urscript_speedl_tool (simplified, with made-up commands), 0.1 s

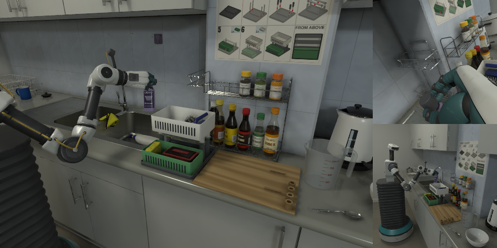R -177 234 1072, 24 49 84, 97 -16 -19, 19, tips 17 29 124, 22 64 126, 6 62 124, -10 43 56, -22 42 51. Base. Camera 1376, 0 38 92, 100 1 0

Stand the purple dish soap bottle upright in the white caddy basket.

speedl(in_tool([0.070, 0.216, -0.126, -0.54, 0.54, 0.63]), a=5)
rq_move(244)
set_thumb([-0.014, 0.002, 0.010])
set_index([0.000, 0.000, 0.000])
set_middle([0.000, 0.000, 0.000])
set_ring([0.000, 0.000, 0.000])
set_little([0.000, 0.000, 0.000])
set_base([0.000, 0.000, 0.00])
